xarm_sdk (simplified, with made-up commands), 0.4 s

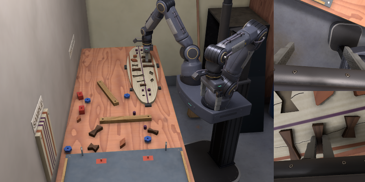R 233 -528 40, 0 0 -100, -39 -92 0, 12. L 299 433 309, 0 0 -100, 0 -100 0, 110. Base. Camera 946 1376 1080, -26 -80 -54, -95 33 -2
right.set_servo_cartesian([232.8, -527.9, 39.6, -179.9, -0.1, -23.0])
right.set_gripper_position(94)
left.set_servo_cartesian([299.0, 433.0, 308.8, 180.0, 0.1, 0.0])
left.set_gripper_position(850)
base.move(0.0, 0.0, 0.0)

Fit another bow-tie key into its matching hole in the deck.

right.set_servo_cartesian([232.4, -527.0, 34.8, -180.3, -0.2, -23.0])
right.set_gripper_position(1)
left.set_servo_cartesian([298.8, 433.4, 308.8, 180.0, 0.1, 0.0])
base.move(-0.1, 0.1, 0.0)
